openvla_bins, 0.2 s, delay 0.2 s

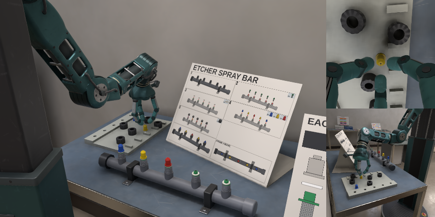R -72 43 1262, 6 93 36, 39 31 -86, 22, tips 0 -20 152, 17 10 152, -17 10 152. Base. Camera 556, -6 -93 -37

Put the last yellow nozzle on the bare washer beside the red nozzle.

128 133 130 128 128 128 39 128 128 128 128 128 128 128 128 128 128 128 128
